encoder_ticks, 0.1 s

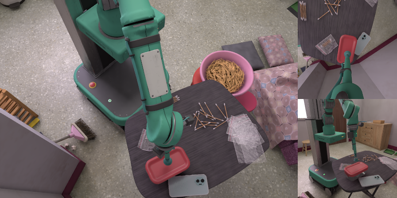R joints 29 32 13 85 -8 48 45, 622 -293 722, 15 -2 -99, 99 -1 15, 40. Torso joints 410. Camera 668 -443 1584, -28 30 -91, 73 68 0
2380,2407,2200,3019,1961,2598,2561,40,410

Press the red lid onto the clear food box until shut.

2380,2403,2196,3018,1955,2613,2558,40,410
